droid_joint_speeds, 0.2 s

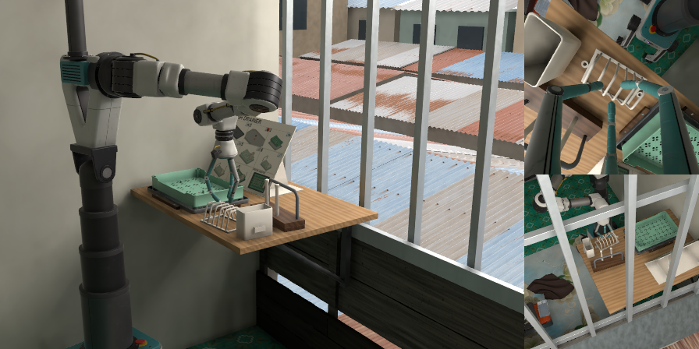R joints 83 63 -113 141 64 -73 -3, 366 -181 97, 1 0 -100, 8 100 0, 40, tips 0 -24 200, 23 13 199, -25 14 199. Torso joints 432. Base. Camera -1052 -1757 751, 69 68 -26, 70 -71 0

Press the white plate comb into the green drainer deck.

[0.00, 0.00, 0.00, 0.00, 0.00, 0.00, 0.00, 0.86, 0.000, 0.005, 0.000, -0.002, 0.001, 0.000, 0.032, -0.014, 0.000, 0.000, 0.000, 0.000, 0.00]
